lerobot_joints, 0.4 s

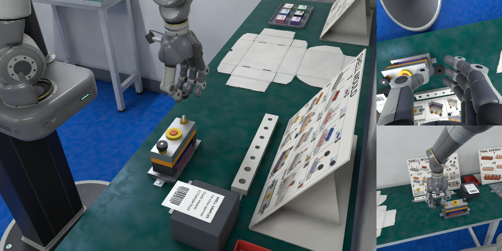R joints -60 9 -38 121 -6 60 -81, 447 187 148, 1 5 -100, 16 98 5, 24, tips 0 -24 176, 30 19 178, 0 23 179, -30 21 177. Torso joints 667. Camera 870 -525 670, -40 68 -61, 88 47 -5
{"j1.pos": -59.9, "j2.pos": 8.6, "j3.pos": -38.3, "j4.pos": 120.6, "j5.pos": -5.8, "j6.pos": 60.2, "j7.pos": -81.0, "grip.pos": 16, "thumb_x.pos": 0.0, "thumb_y.pos": -24.2, "thumb_z.pos": 175.7, "index_x.pos": 30.3, "index_y.pos": 19.0, "index_z.pos": 177.6, "middle_x.pos": 0.0, "middle_y.pos": 23.4, "middle_z.pos": 178.6, "ring_x.pos": -30.3, "ring_y.pos": 21.3, "ring_z.pos": 177.3, "t1.pos": 667.1}

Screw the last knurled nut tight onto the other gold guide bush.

{"j1.pos": -50.8, "j2.pos": 10.0, "j3.pos": -33.1, "j4.pos": 118.8, "j5.pos": -6.8, "j6.pos": 62.9, "j7.pos": -124.3, "grip.pos": 6, "thumb_x.pos": 0.0, "thumb_y.pos": -22.4, "thumb_z.pos": 175.1, "index_x.pos": 30.3, "index_y.pos": 19.3, "index_z.pos": 177.7, "middle_x.pos": 0.0, "middle_y.pos": 20.7, "middle_z.pos": 177.4, "ring_x.pos": -30.3, "ring_y.pos": 21.9, "ring_z.pos": 177.3, "t1.pos": 667.1}
